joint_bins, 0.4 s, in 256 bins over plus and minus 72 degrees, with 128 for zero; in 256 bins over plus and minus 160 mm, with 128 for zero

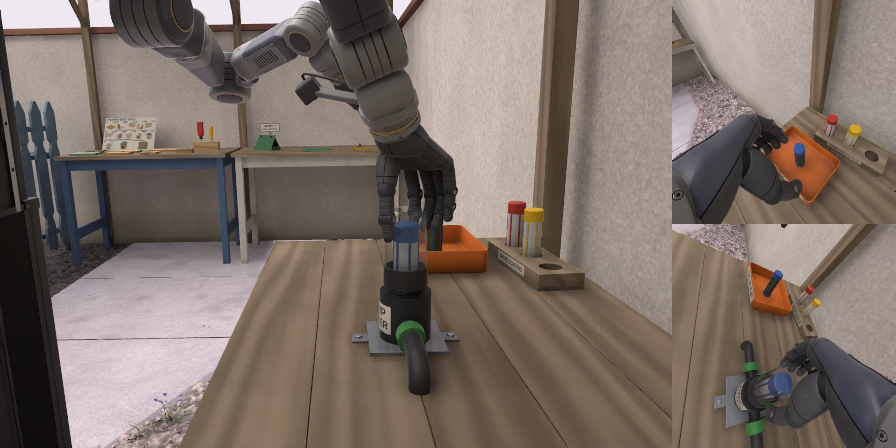R joints 23 105 -126 101 73 -20 39, 454 -5 1008, -2 -1 -100, 58 81 -2, 59, tips 15 10 124, 21 83 125, 4 83 125, -13 84 121, -28 86 110. L joints 74 73 -87 124 33 -91 118, 476 317 1113, 44 -21 -87, -43 -90 0, 56, tips 15 -12 124, 21 -82 125, 4 -82 125, -12 -83 122, -27 -85 109. Torso joints 690. Base. Camera 371 -661 1156, -1 98 -22, 100 0 -2

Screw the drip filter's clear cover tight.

138 113 144 118 177 114 44 156 128 128 128 128 128 128 128 128 128 128 128 128 128 128 128 128 128 128 128 128 128 128 147 128 128 128 128 128 128 128 128 128 128 128 128 128 128 128 127 128 128 128
